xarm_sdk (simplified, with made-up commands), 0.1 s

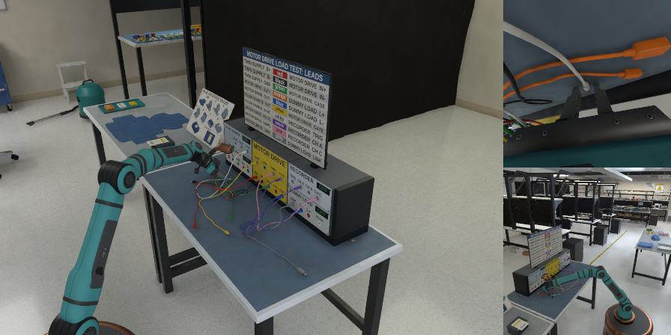R 995 297 19, 58 -41 -71, 58 82 -1, 26. Camera -125 -1305 1070, 56 69 -46, 77 -64 -2
arm.set_servo_cartesian([995.3, 296.8, 18.8, -179.5, 45.2, 145.2])
arm.set_gripper_position(199)

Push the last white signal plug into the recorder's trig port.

arm.set_servo_cartesian([995.4, 296.0, 17.1, -179.5, 45.2, 145.5])
